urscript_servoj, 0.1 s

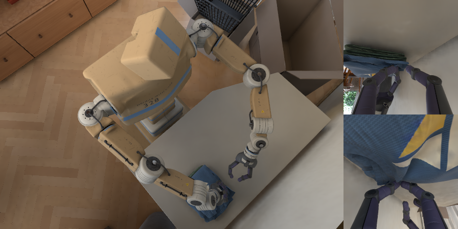R joints 93 -3 -122 31 -36 37 -10, 604 -43 789, 20 49 -85, -93 37 -1, 0, tips 0 -9 145, 0 7 144. L joints 90 14 -104 57 -32 17 -11, 597 32 814, 31 -64 -71, 90 44 0, 21, tips 0 19 146, 0 -19 147. Torso joints 390. Base. Camera 419 -196 1941, -22 17 -96, 65 76 -2
servoj([1.6215, -0.0551, -2.1268, 0.5381, -0.6263, 0.6518, -0.1761]) # right
rq_move(255) # right
set_thumb([0.000, -0.009, 0.145]) # right
set_index([0.000, 0.007, 0.144]) # right
servoj([1.5736, 0.2424, -1.8119, 0.9985, -0.5514, 0.3035, -0.1841]) # left
rq_move(212) # left
set_thumb([0.000, 0.019, 0.146]) # left
set_index([0.000, -0.019, 0.147]) # left
set_torso([0.390])
set_base([0.000, 0.000, 0.0000])

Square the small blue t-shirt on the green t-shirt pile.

servoj([1.6197, -0.0614, -2.1376, 0.5231, -0.6210, 0.6676, -0.1765]) # right
rq_move(227) # right
set_thumb([0.000, -0.017, 0.146]) # right
set_index([0.000, 0.016, 0.146]) # right
set_thumb([0.000, 0.019, 0.145]) # left
set_index([0.000, -0.018, 0.147]) # left
set_base([0.000, 0.000, -0.0002])
